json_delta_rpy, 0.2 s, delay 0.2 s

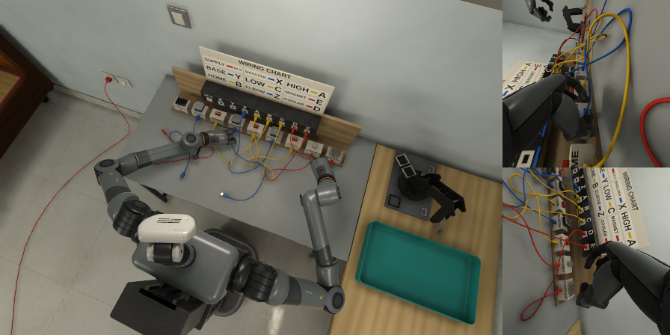R 570 -296 1005, 48 -26 -84, 65 74 14, 16, tips 18 23 107, 26 69 109, 6 44 75, -13 40 67. L 611 168 840, 71 -3 -71, -19 96 -23, 14, tips 17 -25 107, 26 -67 109, 6 -44 66, -13 -41 59. Base. Camera 95 -193 2108, 31 14 -94, 41 -91 0

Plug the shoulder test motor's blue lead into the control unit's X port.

{"left": {"position": {"x": -29.7, "y": 6.0, "z": 18.8}, "rotation": {"roll": -0.2, "pitch": 0.2, "yaw": 0.2}, "grip": 0.17, "thumb": {"thumb_x": -0.3, "thumb_y": 1.1, "thumb_z": -0.1}, "index": {"index_x": 0.0, "index_y": -1.4, "index_z": 0.0}, "middle": {"middle_x": 0.0, "middle_y": 0.0, "middle_z": 1.6}, "ring": {"ring_x": 0.1, "ring_y": 0.8, "ring_z": 1.0}}}
